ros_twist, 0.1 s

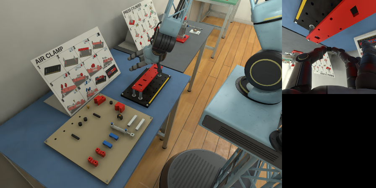R 584 -49 983, 48 -40 -78, 62 78 -2, 12, tips 0 -19 176, 30 106 171, 0 16 178, -30 106 171. Camera 109 683 1547, 42 -60 -68, -79 -61 5

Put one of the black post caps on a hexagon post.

twist: {linear: {x: -0.004, y: -0.173, z: -0.043}, angular: {x: -0.34, y: -0.38, z: -0.28}}
gripper: {position: 0.000}
thumb: {thumb_x: 0.000, thumb_y: 0.000, thumb_z: 0.000}
index: {index_x: 0.000, index_y: 0.000, index_z: 0.000}
middle: {middle_x: 0.000, middle_y: 0.000, middle_z: 0.000}
ring: {ring_x: 0.000, ring_y: 0.000, ring_z: 0.000}
